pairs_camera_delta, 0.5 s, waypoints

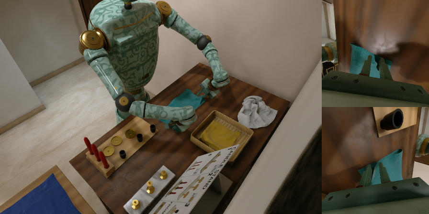R 65 100 1114, -27 30 91, -65 -76 6, 22. L 252 -72 1274, -38 39 84, 66 75 -5, 22. Base. Camera 897, -2 -69 -72

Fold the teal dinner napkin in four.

R: position x=-2 y=-17 z=-49 rotation rx=-1.7 ry=-0.2 rz=-8.8 grip=+7 | L: position x=+21 y=-39 z=-24 rotation rx=-1.6 ry=-0.3 rz=-7.8 grip=+7
